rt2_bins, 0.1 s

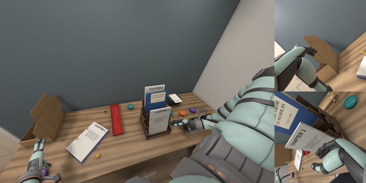R 218 -422 179, 38 92 1, 60 -24 -76, 21, tips 12 23 104, 20 56 105, 5 56 105. L 501 185 100, 64 -6 -77, -76 7 -64, 81, tips 13 25 95, 18 -104 95, 3 -104 96. Base. Camera 108 -54 644, 62 -49 -61, -59 -81 5

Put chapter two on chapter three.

0 131 112 134 122 116 128 189 128 128 128 128 128 128 128 128 128 128 128 128 128 128 128 0 128 128 128 128 128 128 128 128 128 128 128 128
